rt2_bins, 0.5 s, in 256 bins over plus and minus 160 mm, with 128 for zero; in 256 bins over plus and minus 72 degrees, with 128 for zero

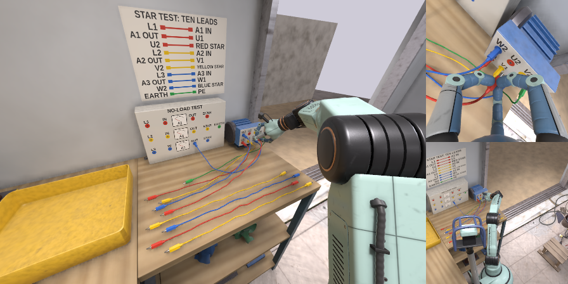R 585 -281 964, 69 22 -69, 32 -95 2, 7, tips 0 -13 133, 7 4 132, -11 8 134. Base. Head -24 30. Camera 101 173 1307, 79 -35 -51, -41 -91 0

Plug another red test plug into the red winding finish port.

0 135 128 127 128 127 130 255 128 128 128 128 128 128 128 128 128 128 128 128 128 128
